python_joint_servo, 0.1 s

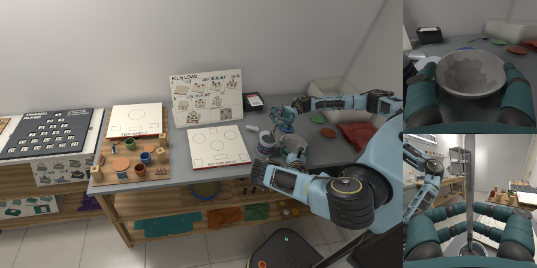R joints 49 56 -74 91 -10 54 158, 471 -87 228, 5 100 0, 100 -5 0, 4, tips 19 -10 108, 19 10 108, -19 10 108, -19 -10 107. L joints 59 0 -128 86 -46 -56 -146, 375 -190 51, 60 -77 -21, -79 -62 0, 112, tips 19 66 131, 19 -66 131, -19 -67 131, -19 67 131. Torso joints 803. Base. Camera 101 667 918, 53 -45 -72, -63 -78 2
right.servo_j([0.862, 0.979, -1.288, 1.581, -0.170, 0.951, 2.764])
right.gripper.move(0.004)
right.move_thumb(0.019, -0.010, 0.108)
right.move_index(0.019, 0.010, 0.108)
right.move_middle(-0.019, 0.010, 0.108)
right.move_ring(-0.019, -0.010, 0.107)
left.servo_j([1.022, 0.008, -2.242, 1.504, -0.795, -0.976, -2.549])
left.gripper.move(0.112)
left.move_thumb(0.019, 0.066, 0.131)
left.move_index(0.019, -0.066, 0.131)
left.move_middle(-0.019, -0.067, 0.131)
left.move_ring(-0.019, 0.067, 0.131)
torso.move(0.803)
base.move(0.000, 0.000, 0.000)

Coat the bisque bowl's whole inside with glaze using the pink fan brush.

right.servo_j([0.821, 0.883, -1.302, 1.454, -0.179, 0.984, 2.698])
right.gripper.move(0.000)
right.move_thumb(0.019, -0.006, 0.105)
right.move_index(0.019, 0.001, 0.102)
right.move_middle(-0.019, 0.002, 0.102)
right.move_ring(-0.019, -0.002, 0.102)
left.servo_j([1.021, 0.006, -2.243, 1.501, -0.792, -0.973, -2.551])
left.move_thumb(0.017, 0.066, 0.131)
left.move_index(0.019, -0.065, 0.132)
left.move_middle(-0.019, -0.066, 0.131)
left.move_ring(-0.019, 0.066, 0.131)
